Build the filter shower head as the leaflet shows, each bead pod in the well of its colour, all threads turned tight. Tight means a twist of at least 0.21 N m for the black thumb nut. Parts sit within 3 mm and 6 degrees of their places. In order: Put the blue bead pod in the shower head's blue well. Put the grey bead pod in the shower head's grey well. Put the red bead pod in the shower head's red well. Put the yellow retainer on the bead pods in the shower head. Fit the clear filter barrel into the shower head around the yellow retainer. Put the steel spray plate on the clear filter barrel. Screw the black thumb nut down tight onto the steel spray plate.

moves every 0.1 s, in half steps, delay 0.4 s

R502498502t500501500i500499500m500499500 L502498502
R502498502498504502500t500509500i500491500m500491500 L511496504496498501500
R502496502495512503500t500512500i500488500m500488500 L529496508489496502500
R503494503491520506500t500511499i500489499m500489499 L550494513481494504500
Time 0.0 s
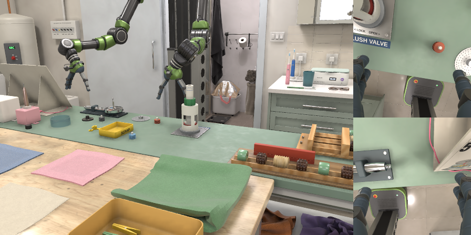C516 R359578695496600496410499543126t500425646i512574647m488574647e409510764 L494578621497600492407500537126t500575645i512426647m488426647e533515703

R503492505484528509500t500510499i500490499m500490499 L568492518474492505500
R505492505481534510500t500511500i500489500m500489500 L577490520468490507500
R503494505479538510500t500512500i500488500m500488500 L585490522466486507500
R503494503478538508500t500512500i500488500m500488500 L592492521468482507500
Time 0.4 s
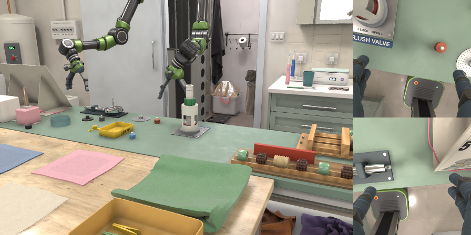C516 R359578695495600493413498549108t500437646i512562647m488562647e411512766 L498578621496599486406501535126t500575645i512426647m488426647e535517708

R501494504478538508500t500512500i500488500m500488500 L600492521472476504500
R502494502476538505500t500512500i500488500m500488500 L606492520479470504500
R502496502476538505500t500512500i500488500m500488500 L610494523481466504500
R503496503477538503500t500512500i500488500m500488500 L605494524482470506500
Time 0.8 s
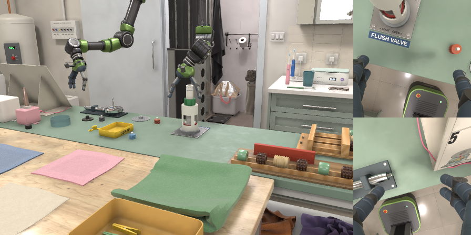C516 R360577696486598484425501567080t500451645i512548647m488548647e419517774 L513576625493594467404503527126t500575645i512426647m488426647e541523724

R503494505477538503500t500504500i500497500m500497500 L597494525484476507500
R503494505475536503500t500515497i500489498m500489498 L572494517489486504500
R503494505473536502500t500503500i500498500m500498500 L539498510494492501500
R502496502475534501500t500513497i500489498m500489498 L514500503
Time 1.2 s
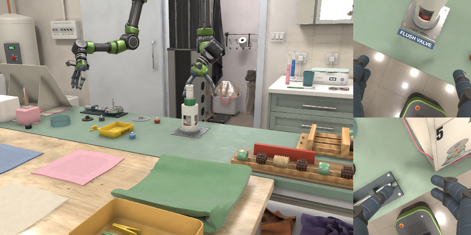C516 R360576695479594475443509582051t500465646i512534647m488534647e427521781 L532575628498589455400502508126t500575645i512426647m488426647e544525738

R502496502476530499500t500497501i500500501m500500501
R500494502482522500500
hold
R502496502
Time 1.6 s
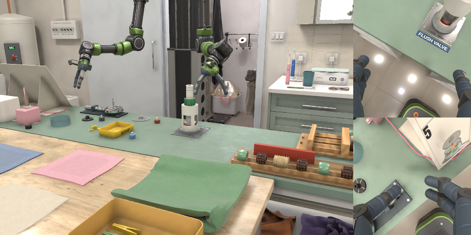C516 R360575696471590466462522590035t500475644i512527646m488527646e434523787 L541574630499587450400500502126t500575645i512426647m488426647e543525743

Ri500501500m500501500
hold
hold
hold
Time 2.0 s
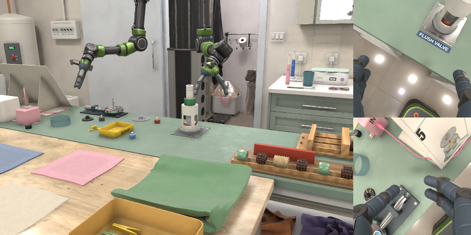C516 R360574696468587462471529591038t500471645i512527647m488527647e437524790 L541574630499587450400500502126t500575645i512426647m488426647e543525743

L502498502
hold
R502498502
L501498504
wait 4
B503505501
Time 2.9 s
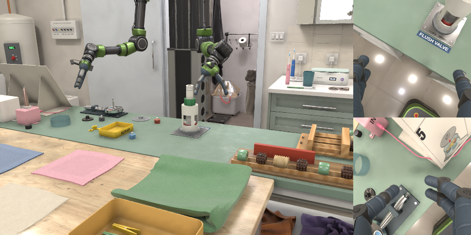C516 R360574696468587462471529591039t500471645i512528647m488528647e438524790 L541574630499587450400500502126t500575645i512426647m488426647e543525743

B507512503
B512520504
L506504493 B517528506
B522536508
B526542509
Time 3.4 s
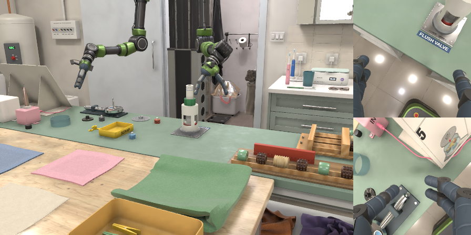C516 R360574695468587462471529591039t500471645i512528647m488528647e439524787 L542574630500586450400500501126t500575645i512426647m488426647e545525741

B529547510
B531552511
B533556512
B534558513
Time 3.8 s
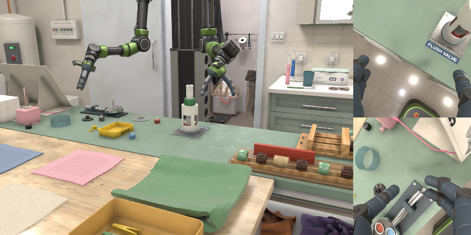C516 R370574679469587461469529590039t500471645i512528647m488528647e447524771 L552574617501586450400500499126t500575645i512426647m488426647e554525727

B535560514
B536561514
B536560513
B535558512
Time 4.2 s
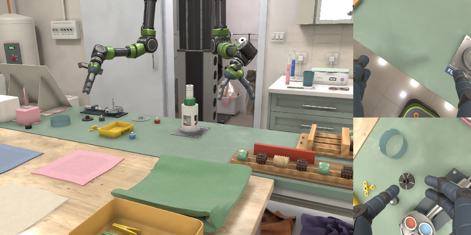C516 R387574651470587460466529589039t500471645i512528647m488528647e462524746 L572574596502587450400500496126t500575645i512426647m488426647e570525705

B533555512
B531551511
B528546510
B524540509
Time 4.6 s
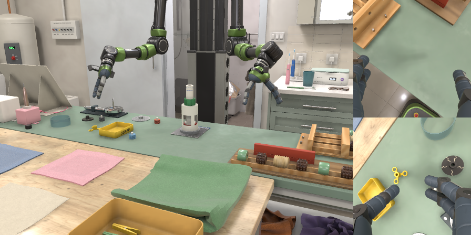C516 R409574621472587459462529588039t500471645i512528647m488528647e479524719 L595575572504587450400500492126t500575645i512426647m488426647e589525682

B520534508
B516527506
B511519504
B506510502
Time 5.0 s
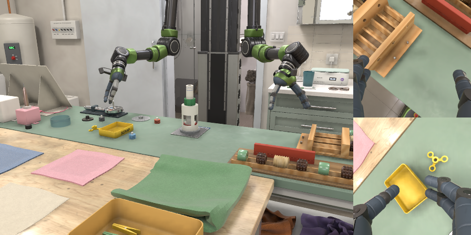C516 R427574596473587458459529587039t500471645i512528647m488528647e493524698 L615575554506587450401500489126t500575645i512426647m488426647e604525665

hold
hold
hold
hold
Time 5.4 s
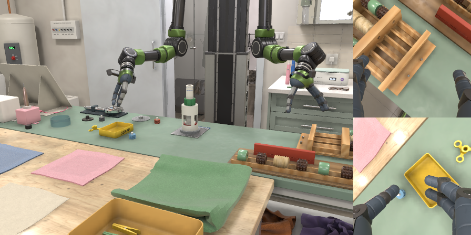C516 R437574584473587458458529586039t500471645i512528647m488528647e500524689 L625575545506587451401500487126t500575645i512426647m488426647e611525658

hold
hold
hold
hold
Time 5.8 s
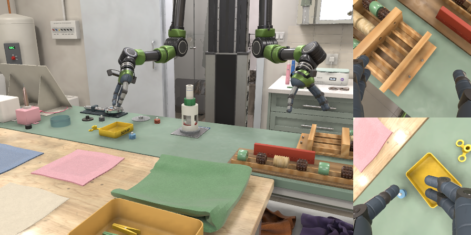C516 R436574585474587458458529586039t500471645i512528647m488528647e500524689 L624574546507586450401500487126t500575645i512426647m488426647e611525658

hold
R510502490503504495500
R524506474506508489500
R537512459510516484500
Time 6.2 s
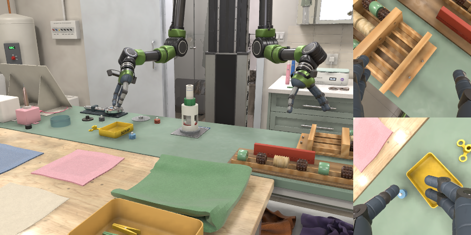C516 R436574584474587458458529586039t500471645i512528647m488528647e500524689 L625575545507587450401500487126t500575645i512426647m488426647e611525657

R543518452511522478500
R542522454511526476500
R537526459511530476500
R529526467513530476500
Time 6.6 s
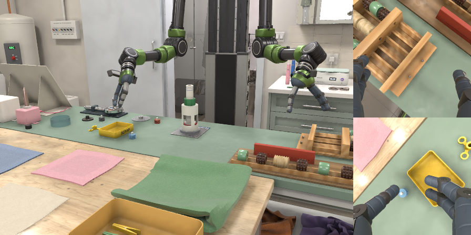C516 R439575582476589461462529588039t500471645i512528647m488528647e498524686 L625574546507587450401500487126t500575645i512426647m488426647e611525657

R524526472515530479500
R519526476519530479500
R517528479521530480500
R514532484525528481500
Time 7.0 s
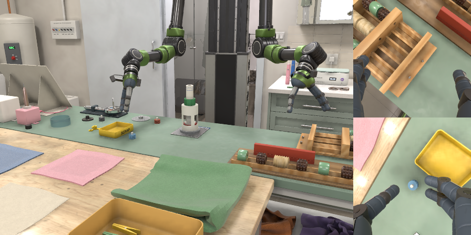C516 R446580574483594471481526595039t500471645i512528647m488528647e496522679 L625574545507587450401500487126t500575645i512426647m488426647e611525657

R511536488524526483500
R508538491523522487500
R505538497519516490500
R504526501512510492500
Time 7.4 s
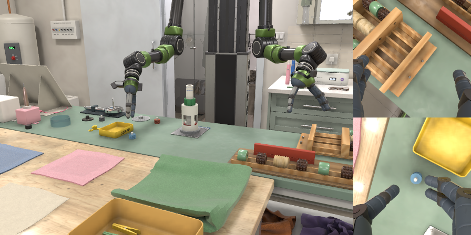C516 R449585570492598485501516599039t500471645i512528647m488528647e493520670 L625574545507587450401500487126t500575645i512426647m488426647e611525657

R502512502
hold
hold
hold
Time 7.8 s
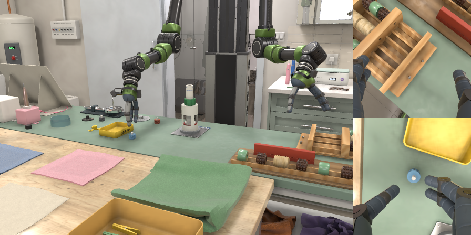C516 R451592568499600499514502599039t500471645i512528647m488528647e490516662 L625574545507587450401500487126t500575645i512426647m488426647e611525657

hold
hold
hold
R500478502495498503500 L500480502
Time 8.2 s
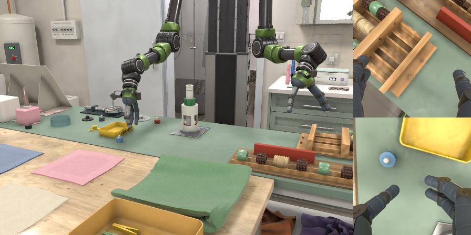C516 R451593568500600500516500599039t500471645i512528647m488528647e490516662 L625574545507587450401500487126t500575645i512426647m488426647e611525658

R501456504491498504500 L500460502
R503436505479496510500 L502432502
R503426507471494512500 L502414502502500500500
R505422507464492517500 L502400502
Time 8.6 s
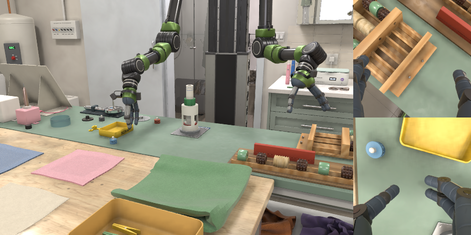C516 R451592568500600499516501599039t500471645i512528647m488528647e490516662 L625574545507587450401500487126t500575645i512426647m488426647e611525657

R505420507461490518500 L500396502500500500500
R505414507465486519500 L500402502
R505402505470482518500 L500416502
R504388501475476519500 L500444502
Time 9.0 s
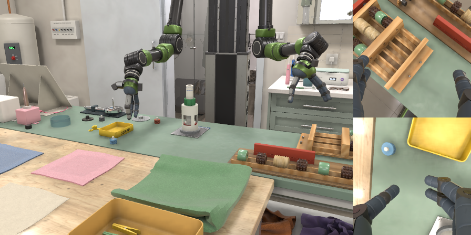C516 R451580568493598484512517598039t500471645i512528647m488528647e495520672 L625560545507587451401500487126t500575645i512426647m488426647e612525656

R506382499481472521500
R506386499486474519500
R506398499486478516500
R504434501492486510500
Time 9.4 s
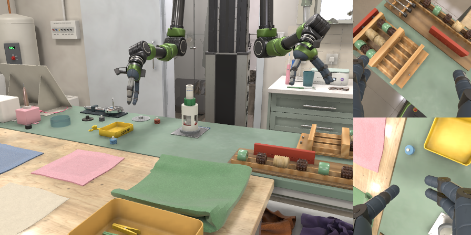C516 R452563569485592464499536593039t500471645i512528647m488528647e499523682 L625545545507587450401500487126t500575645i512426647m488426647e613524653

R502468500495494505500
hold
R500498502
hold
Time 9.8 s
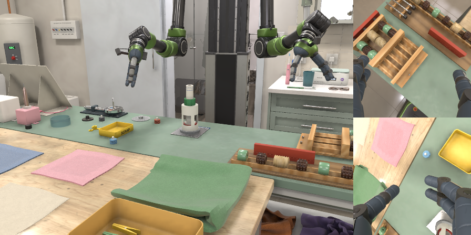C516 R453545568481587454482543589039t500471645i512528647m488528647e500523684 L625544545507587451401500487126t500575645i512426647m488426647e613524653

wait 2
R502502502 L502502502
R502512502e498514498 L502512502e500514498
R500528502e498530498 L500528502e500530498
R500546502e498544498 L500544502e500546498
R500558502e500550500 L500556502e500550502
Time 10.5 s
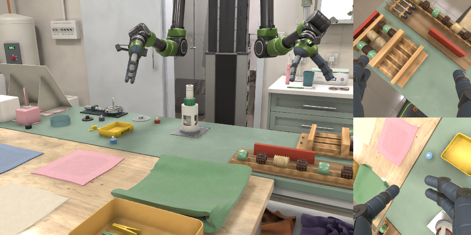C516 R453544568481586454481543588039t500471645i512528647m488528647e500523684 L625544545507587451401500487126t500575645i512426647m488426647e613524653

R500560502e500550500 L500560502e500552502
R500554502e500550500 L500554502e500550500
R500548502e498550498 L502548502e500550498
R502548502e498550498 L502548502e500550498
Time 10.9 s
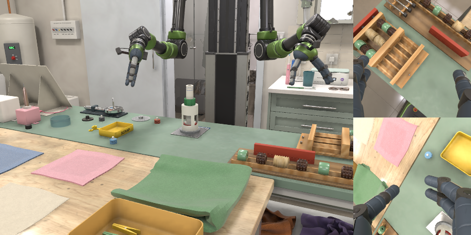C516 R453550568481586454481543588039t500471645i512528647m488528647e500530684 L625550545507587451401500487126t500575645i512426647m488426647e613531653

R502548502e498550498 L502548502e500550498
R502548502e498550498 L500548502e500550498
R500548502e498550498 L500548502e500550498
R500548502e498550498 L500548502e500550500
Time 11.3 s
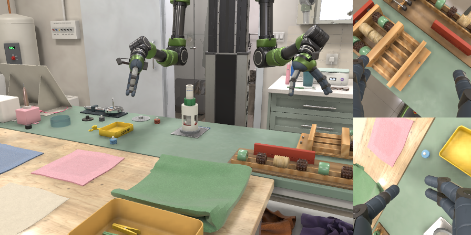C516 R453560568481586454481543588039t500471645i512528647m488528647e500539684 L625560545507587451401500487126t500575645i512426647m488426647e613540653

R500542502e498550498 L500544502e500550498
R499530504e497544495 L500532502e501544494
hold
R500504502
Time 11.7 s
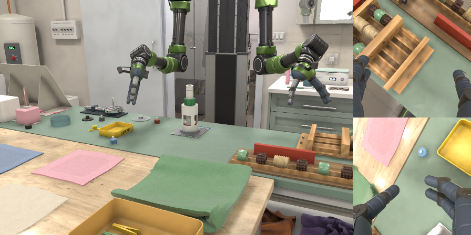C516 R453569568481586454481543588039t500471645i512528647m488528647e500548684 L625569545507587451401500487126t500575645i512426647m488426647e613549653

hold
hold
hold
R482512488510494500500
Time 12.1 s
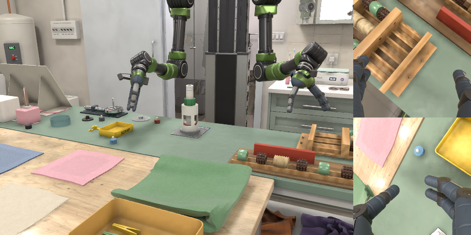C516 R453574568481586454481543588039t500471645i512528647m488528647e500553684 L625574545507587451401500487126t500575645i512426647m488426647e613555652

R461526473520486500500
R444536464528476502500
R442542465530470502500
R451538471530466502500 L500498502
R459532479530466502500
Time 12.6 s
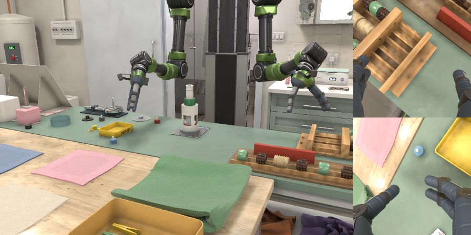C516 R451576567481588456479540589039t500471645i512528647m488528647e497552679 L625574545507587451401500487126t500575645i512426647m488426647e613554652

R467526483531464498500
R473526484531464496500
R475526482532466493500
R476530481530468492500
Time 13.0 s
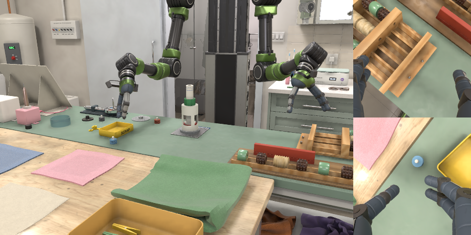C516 R442583560487594470463523590039t500471645i512528647m488528647e486546665 L625574545507587451401500487126t500575645i512426647m488426647e613554653

R476528481529472490500
R479526483524478491500
R486516491516486493500
hold
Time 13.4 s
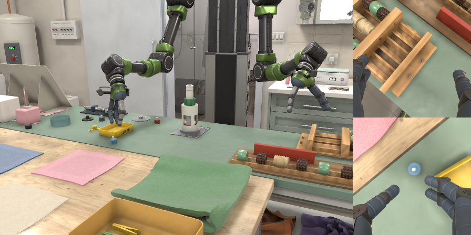C516 R437589558494599487444508583039t500471645i512528647m488528647e476536650 L625574545507587451401500487126t500575645i512426647m488426647e613554653

hold
hold
hold
R504520501
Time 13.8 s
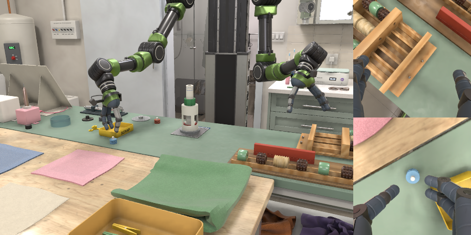C516 R433593555500600500434500575039t500471645i512528647m488528647e469524640 L625574545507587451401500487126t500575645i512426647m488426647e613554653

R504540501
R504550501
R502546500
R502536502
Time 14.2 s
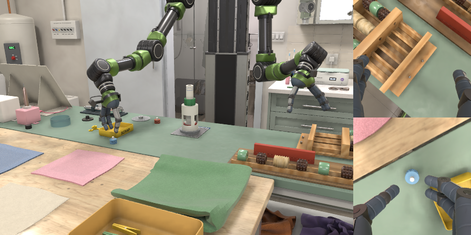C516 R433593555500600500434500575039t500471645i512528647m488528647e469524640 L625574545507587451401500487126t500575645i512426647m488426647e613554653

R501526504
R501514504
hold
R502500502
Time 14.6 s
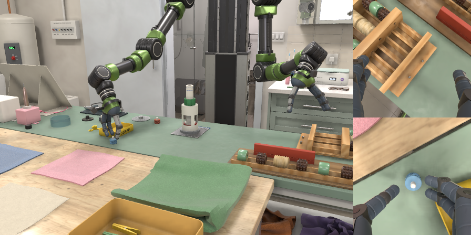C516 R434602554500600500434500575039t500471645i512528647m488528647e467521637 L625574545507587451401500487126t500575645i512426647m488426647e613554653

Rt500504500i500496500m500496500
Rt500508500i500493500m500493500
Rt500503499i500497499m500497499
Rt500502500i500497500m500497500
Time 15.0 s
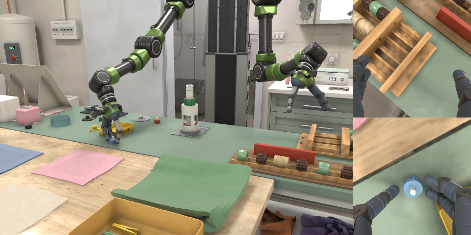C516 R434605555500600500434500575039t500471645i512528647m488528647e467520636 L625574545507587451401500487126t500575645i512426647m488426647e613554653

Rt500504500i500495500m500495500
Rt500503501i500496501m500496501
Rt500504500i500496500m500496500
Rt500501499i500499499m500499499
